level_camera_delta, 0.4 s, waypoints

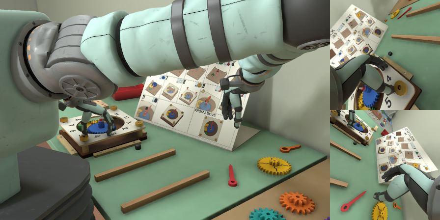R 163 309 739, 0 100 0, -19 0 98, 42, tips 13 12 105, 20 66 105, 6 66 106. L -212 403 874, 0 100 0, -93 0 -36, 54, tips 10 -5 104, 21 -71 106, 6 -72 105. Base. Camera 461, -1 36 93, 100 2 0

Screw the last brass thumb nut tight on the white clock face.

R501501499500500500499t500500500i500500500m500500500 L503499473500500500495t505495500i500501500m500500500 B500500500
